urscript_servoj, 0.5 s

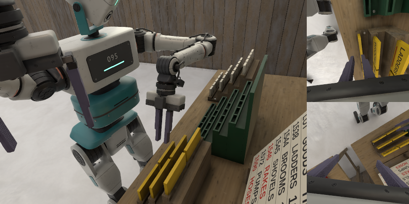R joints 147 57 -114 91 -59 114 -115, 390 -352 401, 0 0 -100, 52 86 0, 128. L joints 83 25 -84 116 83 -76 8, 368 -31 124, 4 -33 -94, 99 14 0, 24. Torso joints 350. Base. Camera 740 -436 612, -59 62 -52, 77 63 -13
servoj([2.5689, 0.9883, -1.9912, 1.5832, -1.0302, 1.9931, -1.9995]) # right
rq_move(0) # right
servoj([1.4514, 0.4363, -1.4706, 2.0205, 1.4471, -1.3230, 0.1480]) # left
rq_move(208) # left
set_torso([0.350])
set_base([0.000, 0.000, 0.0000])

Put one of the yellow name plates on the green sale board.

servoj([2.5661, 0.9925, -1.9929, 1.5905, -1.0323, 1.9879, -1.9978]) # right
servoj([1.3655, 0.4360, -1.5567, 1.9509, 1.3392, -1.2289, 0.0891]) # left
set_torso([0.353])
